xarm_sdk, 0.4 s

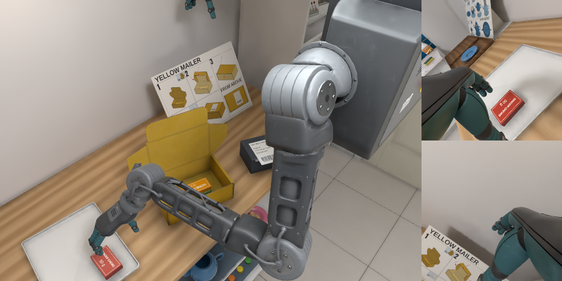R 624 -93 1346, 0 0 -100, 100 0 0, 96, tips 15 -12 123, 21 106 124, 4 106 125, -13 107 122. L 350 518 979, 1 0 -100, -33 -94 0, 88, tips 15 5 125, 21 -98 126, 4 -98 126, -12 -99 121. Base. Camera -186 700 1794, 51 -53 -68, -72 -69 -1
right.set_servo_cartesian([623.9, -92.7, 1345.7, -180.0, 0.0, 90.1])
right.set_gripper_position(850)
right.move_thumb(14.9, -12.0, 123.1)
right.move_index(21.1, 105.6, 124.2)
right.move_middle(3.9, 106.3, 125.3)
right.move_ring(-12.6, 106.7, 121.6)
left.set_servo_cartesian([350.1, 517.6, 979.1, -179.7, -0.5, -19.2])
left.set_gripper_position(784)
left.move_thumb(15.2, 5.2, 124.6)
left.move_index(21.2, -98.1, 125.6)
left.move_middle(4.5, -98.5, 125.8)
left.move_ring(-12.5, -98.9, 121.4)
base.move(0.0, 0.0, 0.0)

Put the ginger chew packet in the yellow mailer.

right.set_servo_cartesian([623.9, -92.7, 1345.4, -179.9, 0.0, 90.1])
left.set_servo_cartesian([348.2, 568.1, 974.6, -179.9, -0.1, -3.8])
left.set_gripper_position(786)
left.move_thumb(14.8, 6.2, 124.6)
left.move_index(21.1, -98.2, 125.6)
left.move_middle(4.5, -98.7, 125.8)
left.move_ring(-12.4, -98.2, 121.8)
base.move(-0.2, 0.0, 0.0)
